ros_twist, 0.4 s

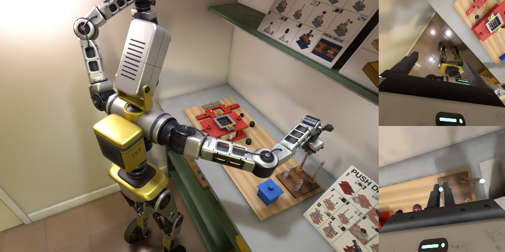R 485 -622 179, 32 -19 -93, -51 -86 0, 11. L 343 212 567, 0 0 -100, 0 -100 0, 110. Base. Camera -439 -603 987, 61 44 -66, 59 -81 0

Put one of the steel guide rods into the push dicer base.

right_twist: {linear: {x: 0.004, y: 0.018, z: 0.101}, angular: {x: 0.00, y: 0.00, z: 0.00}}
right_gripper: {position: 0.000}
left_twist: {linear: {x: 0.000, y: 0.000, z: 0.000}, angular: {x: 0.00, y: 0.00, z: 0.00}}
left_gripper: {position: 0.110}
cmd_vel: {linear: {x: 0.000, y: 0.000}, angular: {z: 0.000}}
